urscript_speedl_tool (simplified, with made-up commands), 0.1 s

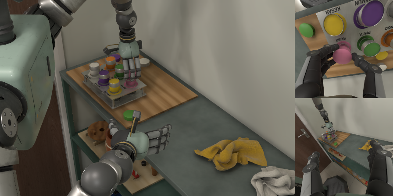R -39 804 989, 20 30 93, 96 13 -25, 126, tips 0 -75 145, 23 74 147, 0 74 147, -23 74 147. L -92 1011 1592, 1 100 -2, -29 2 96, 43, tips 0 27 144, 23 -20 145, 0 -34 147, -23 -26 146. Base. Camera 1122, -1 58 81, 100 2 0

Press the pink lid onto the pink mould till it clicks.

right: speedl(in_tool([0.000, 0.000, 0.000, 0.00, 0.00, 0.00]), a=5)
right: rq_move(0)
right: set_thumb([0.000, 0.000, 0.000])
right: set_index([0.000, 0.000, 0.000])
right: set_middle([0.000, 0.000, 0.000])
right: set_ring([0.000, 0.000, 0.000])
left: speedl(in_tool([0.000, 0.000, 0.000, 0.00, 0.00, 0.00]), a=5)
left: rq_move(165)
left: set_thumb([0.000, 0.000, 0.000])
left: set_index([0.000, 0.000, 0.000])
left: set_middle([0.000, 0.000, 0.000])
left: set_ring([0.000, 0.000, 0.000])
set_base([0.000, 0.000, 0.00])
